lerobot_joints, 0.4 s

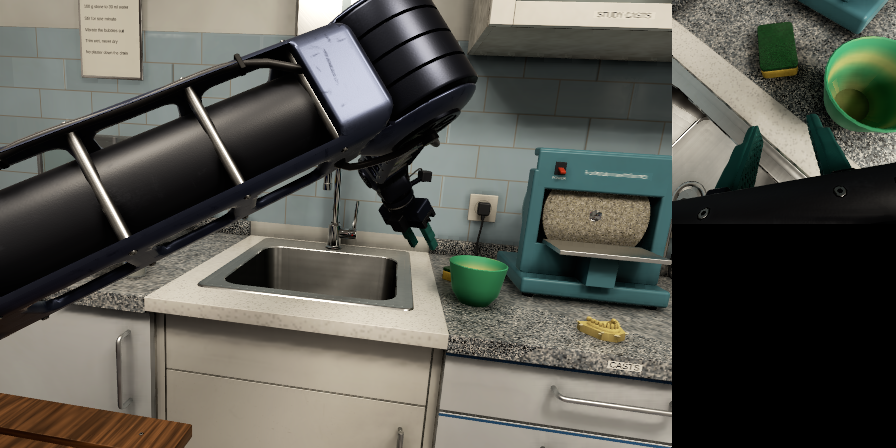R joints -27 61 67 81 -95 56 -119, 632 760 286, 47 44 -77, 77 -63 10, 45. Camera 564 -221 499, -14 97 -19, 99 15 6
{"j1.pos": -26.6, "j2.pos": 60.7, "j3.pos": 67.4, "j4.pos": 80.9, "j5.pos": -95.1, "j6.pos": 55.8, "j7.pos": -118.8, "grip.pos": 41}

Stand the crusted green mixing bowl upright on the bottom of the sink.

{"j1.pos": -24.1, "j2.pos": 60.3, "j3.pos": 67.6, "j4.pos": 78.0, "j5.pos": -94.1, "j6.pos": 54.9, "j7.pos": -124.7, "grip.pos": 42}
